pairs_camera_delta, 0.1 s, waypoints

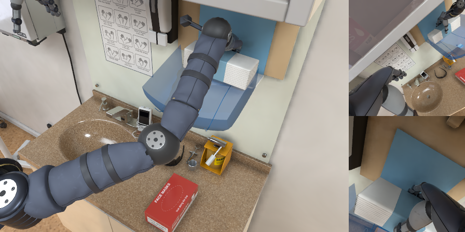R 143 -187 917, -3 52 86, 55 -70 45, 77, tips 15 -1 126, 21 92 126, 4 90 126, -12 91 122, -28 97 106. L -347 -245 716, 0 74 67, -53 57 -63, 96, tips 15 12 123, 21 -106 124, 4 -106 125, -13 -107 122, -28 -104 102. Camera 1042, 0 -74 -67

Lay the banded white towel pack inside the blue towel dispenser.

R: position x=+15 y=-10 z=+24 rotation rx=-0.1 ry=+0.3 rz=-0.2 grip=-15 thumb thumb_x=-1 thumb_y=+29 thumb_z=+0 index index_x=-1 index_y=-12 index_z=+1 middle middle_x=+1 middle_y=-4 middle_z=+0 ring ring_x=+0 ring_y=-3 ring_z=+0 little little_x=+0 little_y=-2 little_z=+1 | L: position x=-1 y=+0 z=+0 rotation rx=-0.1 ry=+0.0 rz=+0.0
